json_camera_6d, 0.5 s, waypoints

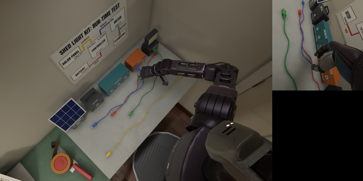R 56 -77 1079, 0 12 99, -100 6 0, 27, tips 12 20 104, 20 59 105, 6 59 105, -8 34 55, -18 33 49. Base. Camera 1075, 0 -33 -94
{"arm": {"position": [0.056, -0.077, 1.079], "rotation": [0.058, 0.991, -0.119, -0.998, 0.058, -0.003], "gripper": 0.027, "thumb": [0.012, 0.020, 0.104], "index": [0.020, 0.059, 0.105], "middle": [0.006, 0.059, 0.105], "ring": [-0.008, 0.034, 0.055], "little": [-0.018, 0.033, 0.049]}, "base": [0.000, 0.000, 0.000]}

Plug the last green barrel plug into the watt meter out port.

{"arm": {"position": [0.022, 0.019, 1.052], "rotation": [-0.312, 0.800, -0.512, -0.932, -0.362, 0.001], "gripper": 0.027, "thumb": [0.012, 0.019, 0.104], "index": [0.020, 0.059, 0.105], "middle": [0.006, 0.059, 0.105], "ring": [-0.008, 0.034, 0.055], "little": [-0.018, 0.033, 0.049]}, "base": [0.000, 0.000, 0.000]}
